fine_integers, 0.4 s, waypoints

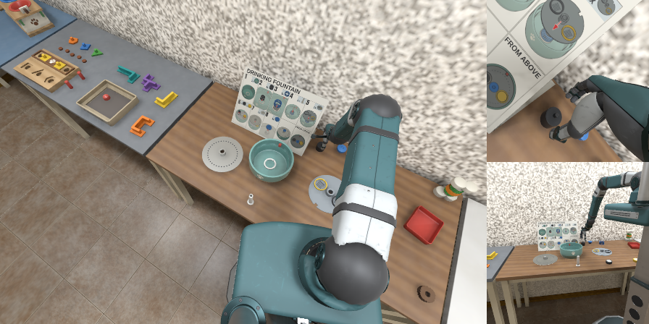R 677 -113 78, 0 0 -100, 98 -20 0, 71, tips 15 4 124, 21 90 126, 4 90 125. Base. Camera 4 183 1022, 46 7 -88, 15 -99 0
67652,-11336,7830,-24375,-19808,10,7137,1451,379,12429,2088,9024,12565,411,9009,12520,0,0,0

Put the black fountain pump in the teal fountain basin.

67856,-11521,3730,-24373,-19806,16,5506,1519,1323,12429,2083,8310,12563,415,8111,12523,-7,0,1
